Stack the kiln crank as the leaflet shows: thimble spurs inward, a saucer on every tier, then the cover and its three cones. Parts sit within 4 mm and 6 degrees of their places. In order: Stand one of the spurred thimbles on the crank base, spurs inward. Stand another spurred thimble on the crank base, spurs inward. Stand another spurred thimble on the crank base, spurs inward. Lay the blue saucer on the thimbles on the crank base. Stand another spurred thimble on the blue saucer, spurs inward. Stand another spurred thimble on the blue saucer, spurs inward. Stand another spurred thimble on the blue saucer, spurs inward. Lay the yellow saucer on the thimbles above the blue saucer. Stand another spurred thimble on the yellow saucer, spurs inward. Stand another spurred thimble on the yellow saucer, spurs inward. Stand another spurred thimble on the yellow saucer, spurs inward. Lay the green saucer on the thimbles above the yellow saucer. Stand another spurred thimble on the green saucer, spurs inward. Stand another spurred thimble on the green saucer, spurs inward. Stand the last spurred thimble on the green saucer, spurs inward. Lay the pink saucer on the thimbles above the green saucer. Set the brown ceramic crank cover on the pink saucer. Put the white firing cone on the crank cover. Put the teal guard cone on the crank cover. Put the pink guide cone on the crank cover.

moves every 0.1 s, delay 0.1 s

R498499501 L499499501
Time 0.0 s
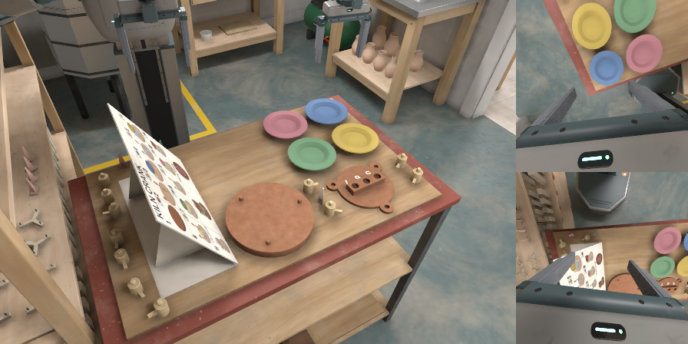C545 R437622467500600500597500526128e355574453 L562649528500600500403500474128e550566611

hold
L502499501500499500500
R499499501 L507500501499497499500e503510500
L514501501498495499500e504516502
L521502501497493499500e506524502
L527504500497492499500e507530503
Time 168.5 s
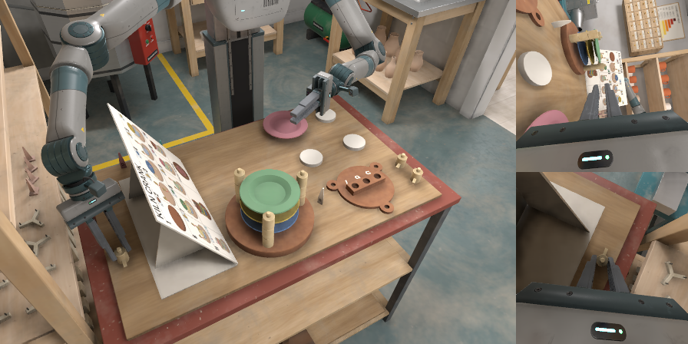C545 R417691376526593473428500430026e389609477 L524668475437505422496400496015e609681599

R506440505500496500500
R508433506500495500500
R509429507500494500500
R509428507500494500500
R509427507500494500500e503469498
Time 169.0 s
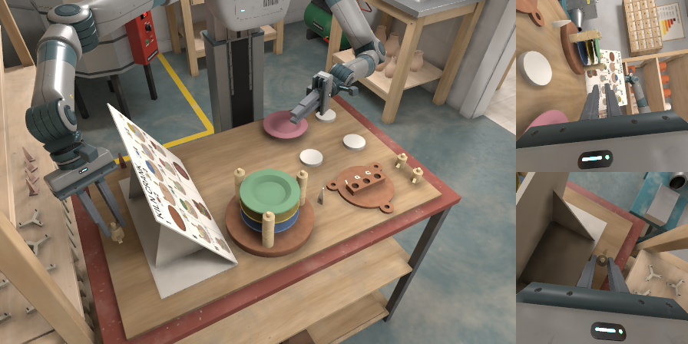C545 R419666377527593474433499426026e384598478 L524668475437505422496400496015e609681599

R510428507500494500500
R511427508501494500500
R511428508501493500500
R511428508500493500500
R513432510500494500500
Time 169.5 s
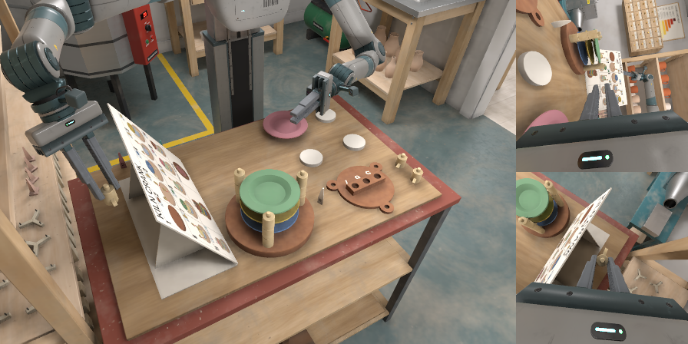C545 R423637379530593477440500420026e386586478 L524668475437505422496400496015e609682599

R523445515500494500500
R535461522500494500500
R548478529500494500500
R556490534500494500500
R561495536500493500500e499497501
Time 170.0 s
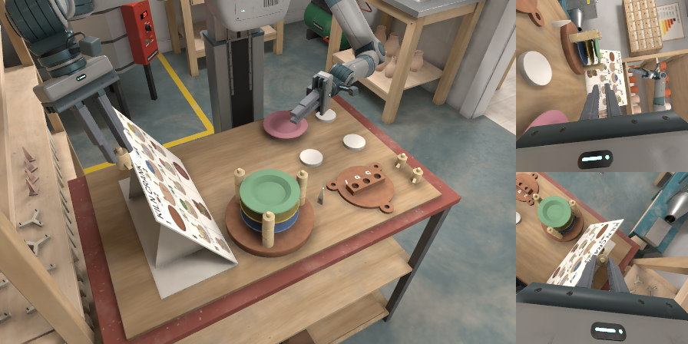C545 R437623388531593479446499416026e386581479 L524668475437505422496400496015e609682599

R563498538501493500500e503496499
R564498538501493499500
R564499539501493499500
R563499538501493499500
R561502537500494499500
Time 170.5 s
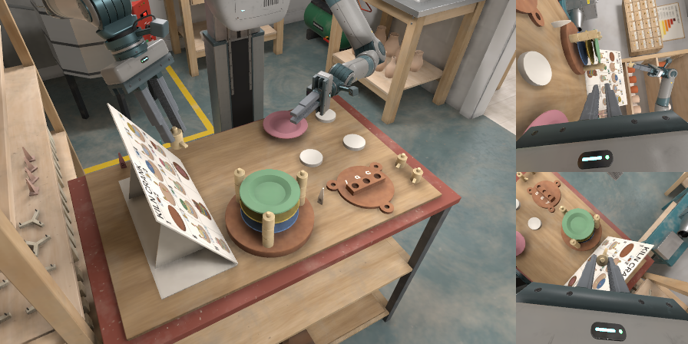C545 R462622402533593483454499411026e388579478 L524668475437505422496400496015e609681599

R553514533500494500500
R544529527500494500500
R533545521501493500500e509513493
R525557516501493499500
R520563513500493499500
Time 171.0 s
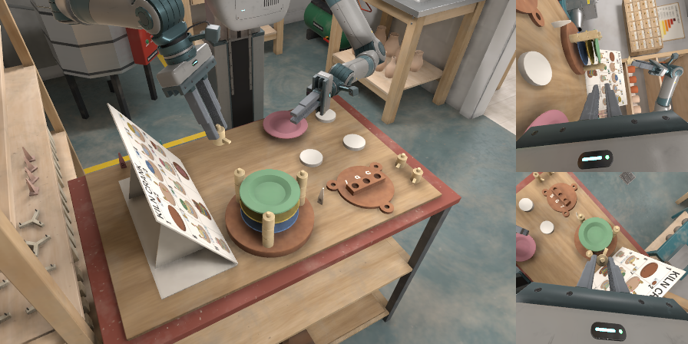C545 R479635412534593486462500407026e391583476 L524668475437505422496400496015e609681599

R517562512500494499500
R513548510
R509531508500497500500
R505517505
R503509503
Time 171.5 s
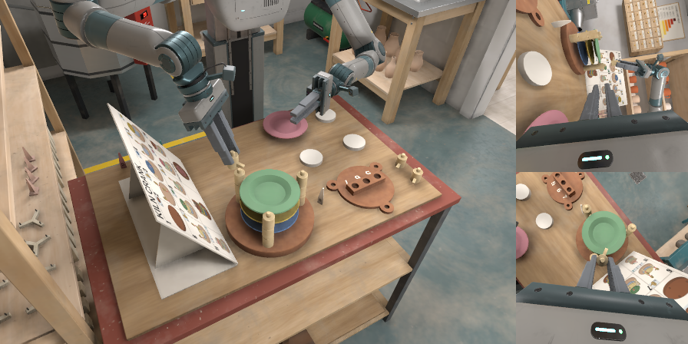C545 R484653415535593488468500405026e392590474 L524668475437505422496400496015e609681599

hold
R501502502
hold
hold
hold
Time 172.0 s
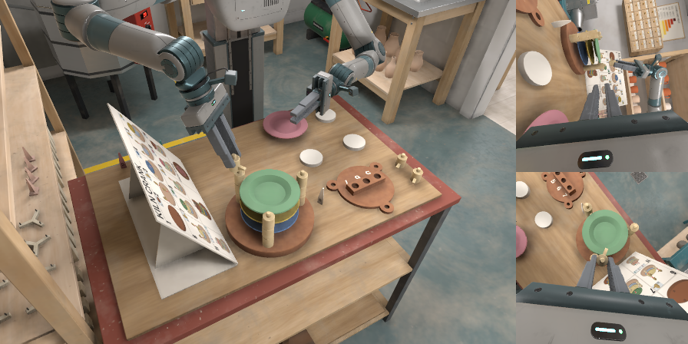C545 R484655415535593488468500405026e393591474 L524668475437505422496400496015e609681599

R504501507499499500500
R506504512499499499500
R508507514
R507508513
R505508510
R503507506
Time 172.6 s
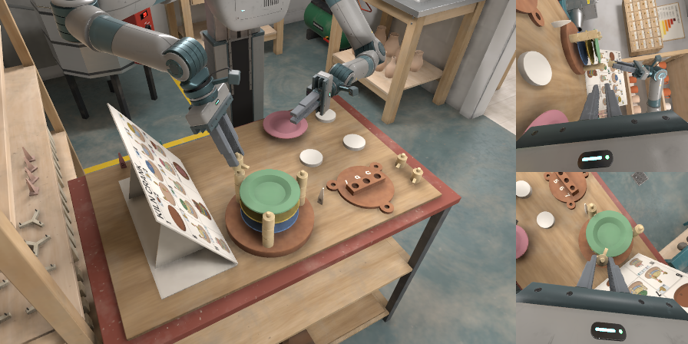C545 R487658419536593488469500405026e392592475 L524668475437505422496400496015e609681599

R501508503
R501509502
R501509502
R501508502
hold
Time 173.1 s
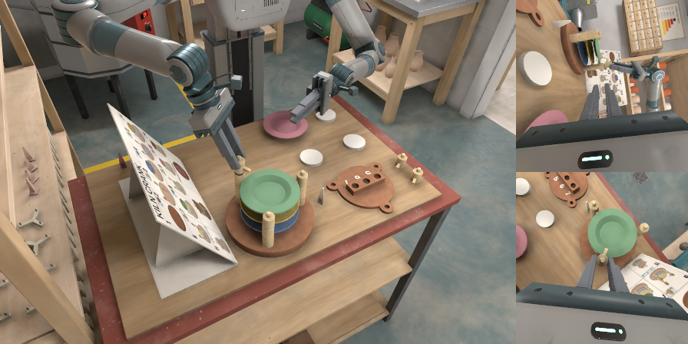C545 R487661420536593488469500405026e392594474 L524668475437505422496400496015e609681599

R500502502
hold
hold
R500500501500500500518
hold
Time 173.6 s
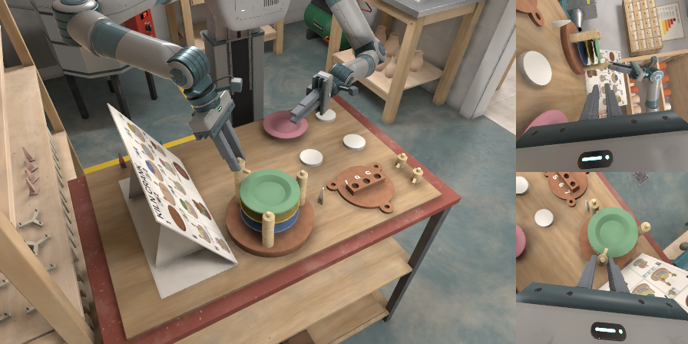C545 R487662420536593488469500405026e392594474 L524668475437505422496400496015e609681599

hold
hold
R501494502
R501485502
R506479504500499500500
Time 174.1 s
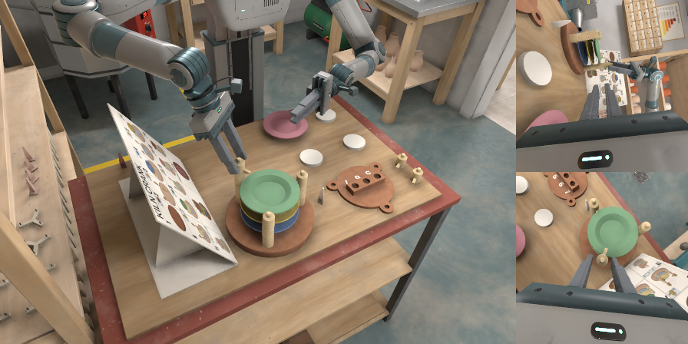C545 R487662420536593488469500405044e392594474 L524668475437505422496400496015e609681599

R516477507500498500500e512487495
R531482511500496499500
R547492516499494499500
R559500520499493498500
R565506523499492498500
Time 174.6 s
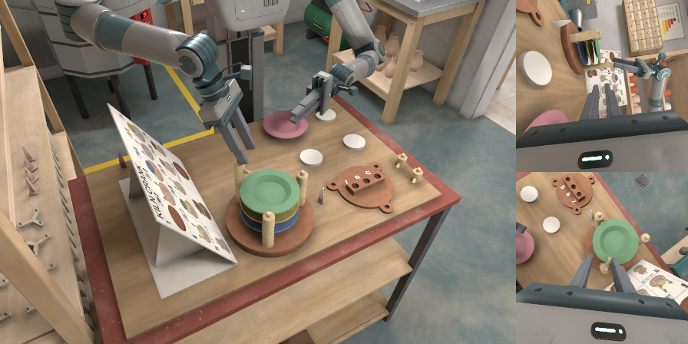C545 R497656423537592489473500404044e399590471 L524668475437505422496400496015e609682599

R567507524500492498500
R568505524500491498500
R568503524499491498500e552501486
R569502525499491497500
R568501525499491497500
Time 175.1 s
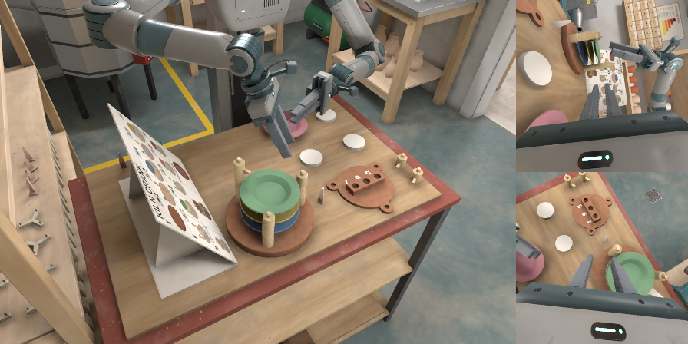C545 R524659432540591494485500401044e419591465 L524668475437505422496400496015e609682599

R568501525500492497500
R568500524500492498500
R568500524500492498500
R568500524499491498500
R568500525499491497500e561504502
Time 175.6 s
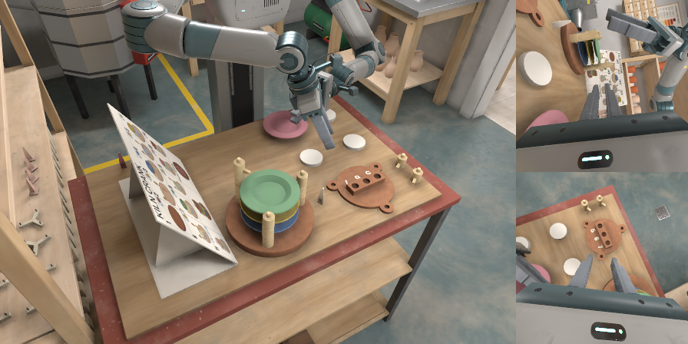C545 R551659441543590499497500400044e442593463 L524668475437505422496400496015e609682599

R567501524499491497500
R566504524500492497500
R563513523500492497500
R560523522500492497500
R557532521500491497500
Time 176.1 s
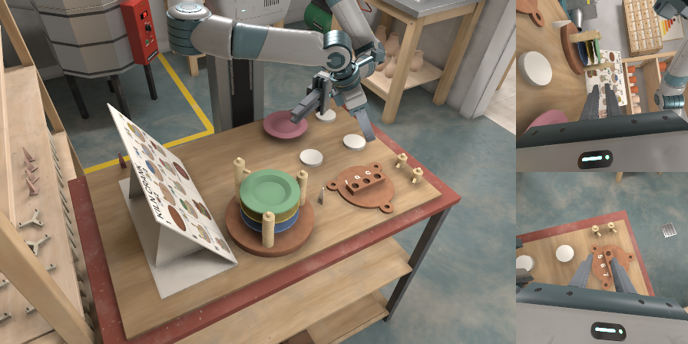C545 R578662450546589504509500400044e466597466 L524668475437505422497400496015e609682599

R555538520499491497500
R553540520499492497500
R552541519499492497500
R544535516500493498500
R531525512500495498500
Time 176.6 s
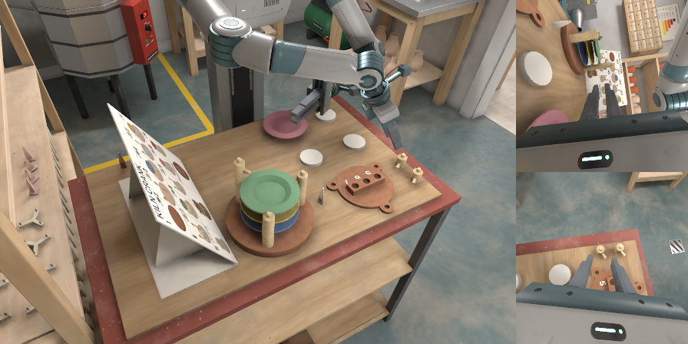C545 R600677458548587510521500402044e488610475 L524668475437505422497400496015e609682600

R518515508
R509508504499499499500
R504503502
R502501501
hold
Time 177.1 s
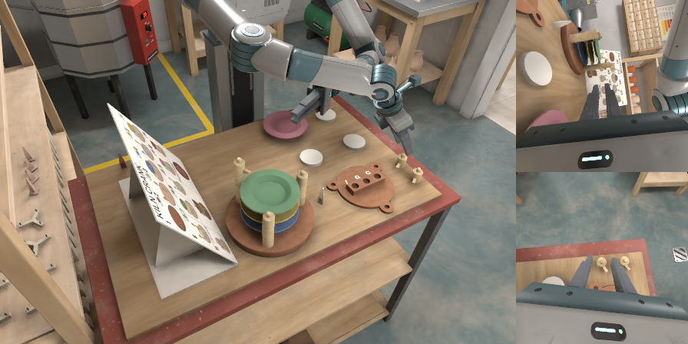C545 R607683461548587512524500403044e494613478 L524668475437505422497400496015e609682599

R500500501
R499499501
hold
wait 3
R497499500
R496499499
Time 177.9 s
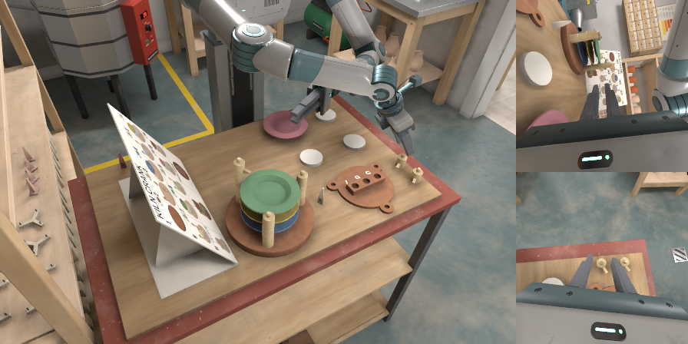C545 R607683461548587512524500403044e494613478 L524668475437505422497400496015e609682599

hold
hold
hold
R498508501
R498517500
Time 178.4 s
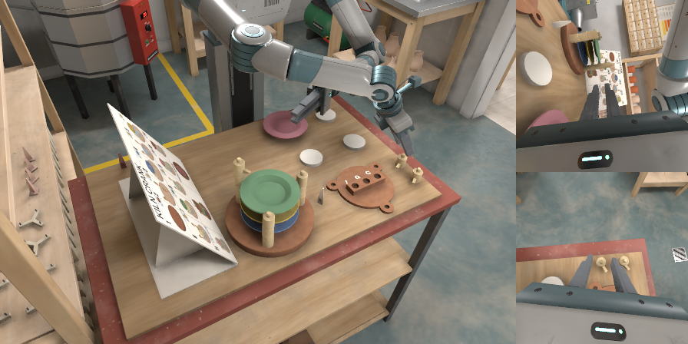C545 R607684460548587512524499403044e493614478 L524668475437505422497400496015e609682599

R498526500
R498528500
R498523500
R498517500
R499510501
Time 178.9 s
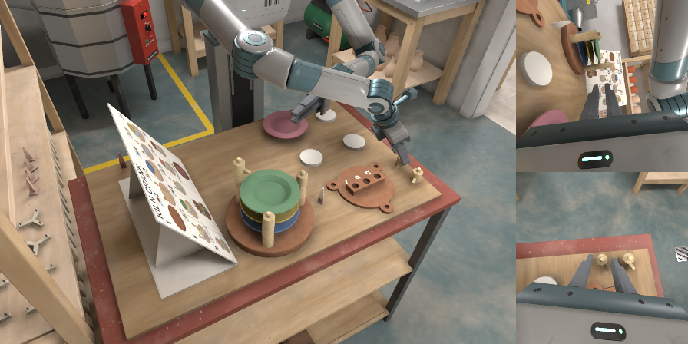C545 R607694460548587512524500403044e495620480 L524668475437505422497400496015e609682600

R499505501
hold
hold
hold
R499499501501500500460
R499499501501500500460
